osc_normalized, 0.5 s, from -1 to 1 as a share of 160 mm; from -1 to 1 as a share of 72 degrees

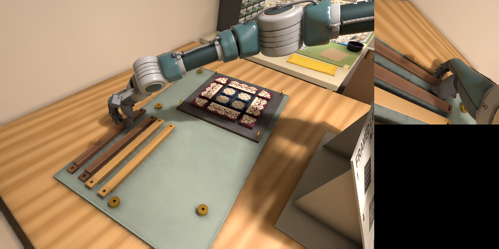R 761 -66 32, 0 0 -100, 98 -21 0, 16, tips 15 32 123, 23 63 125, 6 63 125, -10 41 58, -21 40 52. Base. Camera 407 396 522, 23 -71 -66, -94 -34 3

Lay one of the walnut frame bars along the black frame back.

[-0.248, -0.175, 0.344, 0.005, -0.001, 0.236, 0.97, -0.006, 0.005, -0.005, 0.000, 0.000, 0.000, 0.000, 0.000, 0.000, -0.006, 0.005, -0.011, -0.002, 0.006, -0.005, 0.000, 0.000, 0.000]
